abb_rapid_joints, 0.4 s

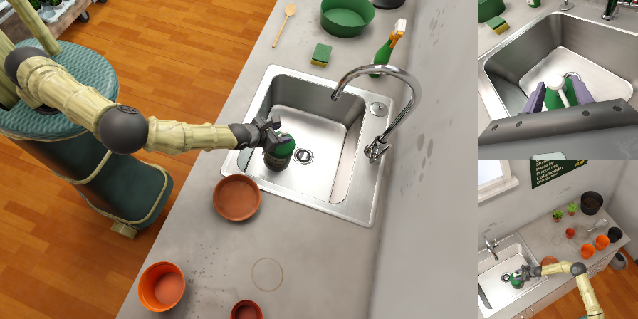R joints 20 77 48 85 113 4 -2, 722 217 44, 50 65 -58, 79 -61 1, 51. Torso joints 795. Camera 768 -318 862, -16 42 -89, 93 36 0
MoveAbsJ [19.8,76.7,47.7,85.2,113.0,4.1,-2.0], vmax, fine, tool0;
g_MoveTo 51.0;
Set_torso [795.5];

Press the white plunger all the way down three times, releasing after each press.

MoveAbsJ [10.7,63.5,30.7,93.6,134.1,16.6,-2.6], vmax, fine, tool0;
g_MoveTo 11.0;
Set_torso [794.7];
